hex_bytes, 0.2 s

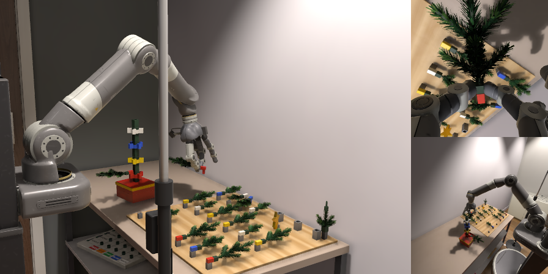R -22 509 1846, 20 98 -5, 43 -4 90, 6, tips 0 -15 175, 30 94 176, 0 14 177, -30 94 176. Base. Camera 1436, 0 21 98, 100 -1 0

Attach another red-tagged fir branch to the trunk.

9789A373981D8488EEFFF800800800800800800800800800800800800800800800
